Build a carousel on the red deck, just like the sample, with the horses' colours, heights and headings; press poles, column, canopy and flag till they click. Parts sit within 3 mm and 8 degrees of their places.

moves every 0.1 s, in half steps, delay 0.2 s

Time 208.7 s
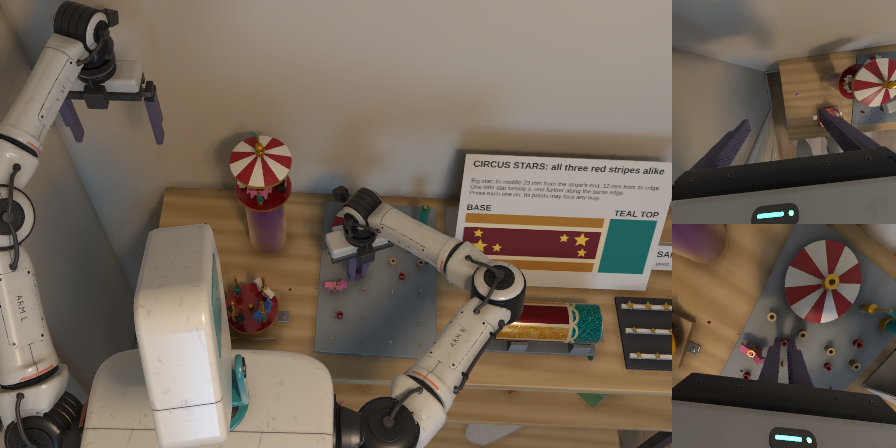C559 R519866439500600500595500532013e571782388 L411773458500600500600500498128e388726389

R494438497500498500500
R477420492500494500500
R455414484500488500500
R426414473500480500500
R405422467498474500500
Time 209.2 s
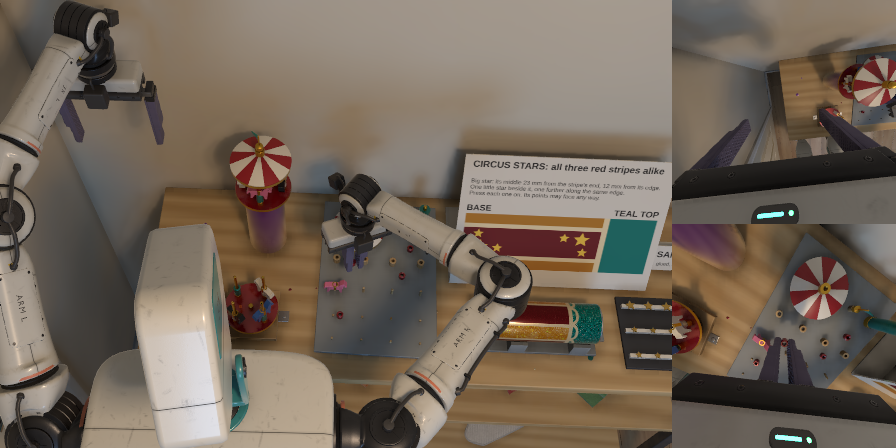C559 R514849437500600501593500537013e571775389 L411773458500600500600500498128e388726389

R395442464498470498500e438464538
R393464461498470500500
R393484461500470502500
R399496464500472502500
R418500472500476500500
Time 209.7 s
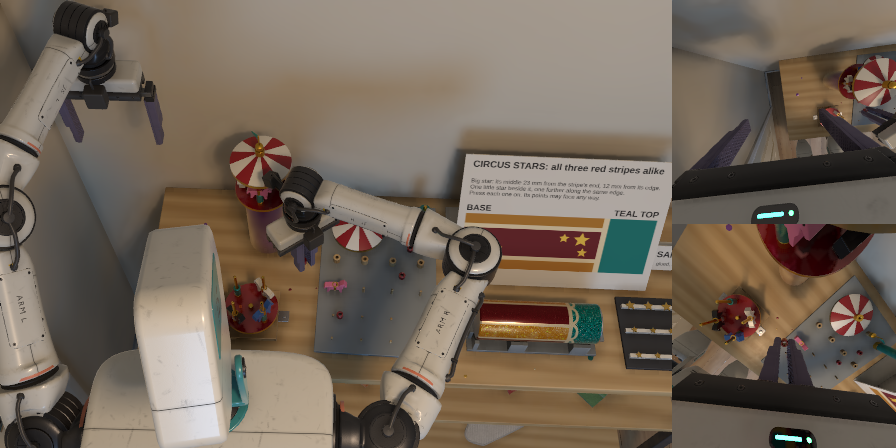C559 R486835428500600500580499560013e555767398 L411773458500600500600500498128e389726389

R442500480500484500500
R469502489500492502500
R488502497
hold
R500500500
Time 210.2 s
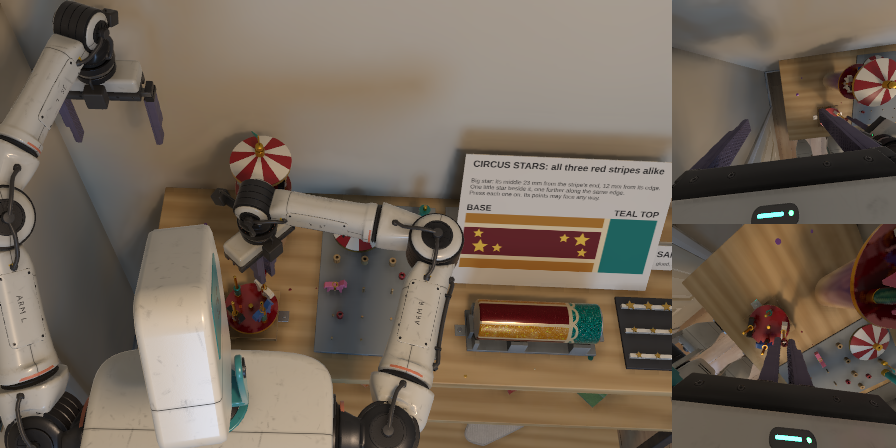C559 R472835423500600500571500570013e544767402 L411773458500600500600500498128e389726389

hold
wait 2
R500508500
R500514500
R500518500
R500522500
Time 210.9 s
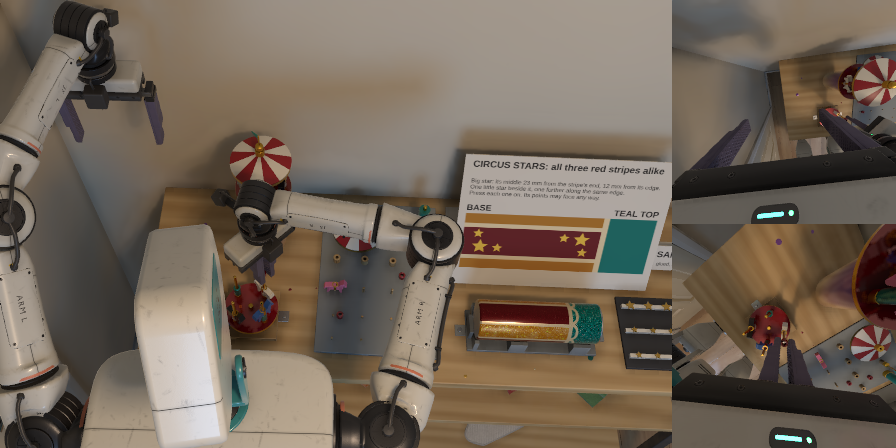C559 R472837423500600500571500570013e544768402 L411773458500600500600500498128e389726389

R500532500
R500540502
R500540502
R500536500
R500526500
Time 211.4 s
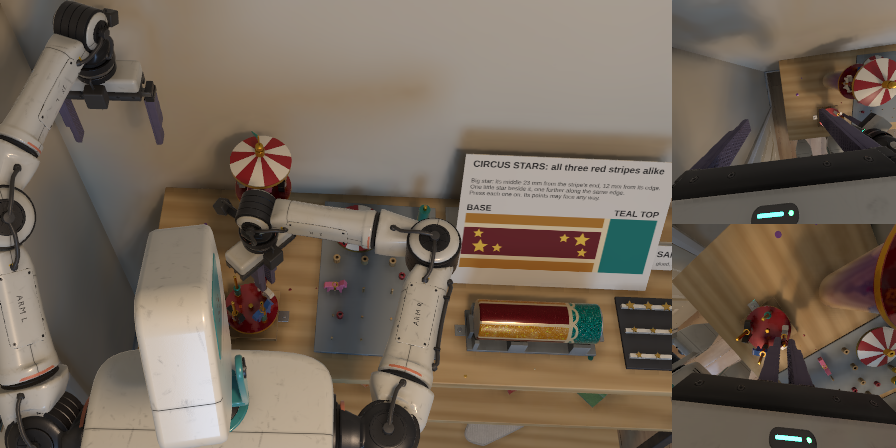C559 R472846423500600500571500570013e544773403 L411773458500600500600500498128e389726389

R500516500500498500510
R500508500500500500509
R500502500500500500500
hold
hold
